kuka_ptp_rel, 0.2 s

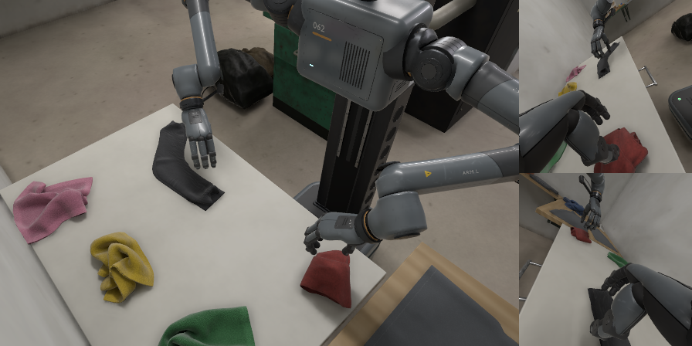R joints 51 99 -82 138 82 -8 -10, 444 -181 199, 12 21 -97, 52 82 24, 57, tips 17 10 124, 27 83 125, 6 84 125, -16 84 121. L joints 7 87 -17 128 104 -53 -40, 447 252 221, -1 0 -100, -32 95 0, 47, tips 17 -15 123, 26 -78 125, 6 -79 125, -15 -79 121. Torso joints 637. Base. Camera 880 444 953, -48 -47 -74, -69 72 0

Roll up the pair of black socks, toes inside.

R: PTP_REL {A1 1.29, A2 -1.92, A3 -0.18, A4 -2.09, A5 4.38, A6 -1.14, A7 -3.19}
R: GRIP(57.0)
L: PTP_REL {A1 3.20, A2 -2.73, A3 -2.75, A4 -2.12, A5 -1.45, A6 -2.12, A7 0.32}
L: GRIP(46.7)
SET_base({forward -41.9, left 0.1, turn_left -0.24})
